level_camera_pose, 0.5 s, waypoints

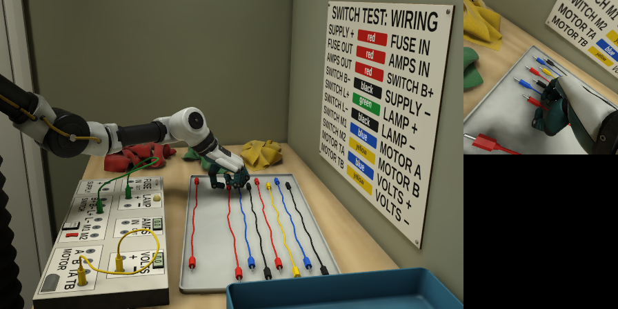R -6 496 1203, -1 100 9, 100 0 4, 10, tips 18 29 106, 18 65 107, 6 43 74, -10 40 66, -21 39 59. Base. Camera 503, 0 31 95, 100 0 0
R498624551499600509600500504010t500500500i500500500m500500500r500500500l500500500 B500500500

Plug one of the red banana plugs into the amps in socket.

R499626551500600509600500504011r500500499l501500500
